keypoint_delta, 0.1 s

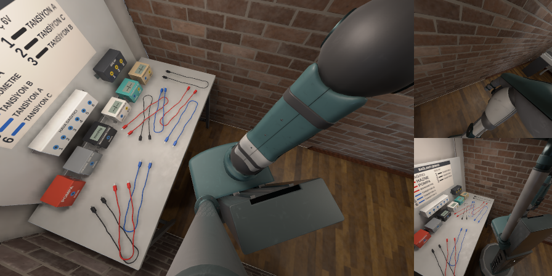R 416 598 362, -29 94 16, 94 25 23, 72, tips 15 -12 123, 16 106 124, 6 44 74. Base. Head -15 69. Camera 789, 0 93 36, 100 0 0

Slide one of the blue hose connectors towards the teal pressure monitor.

R500500501505502500496500498t500500500i500500500m500500500 B555499479
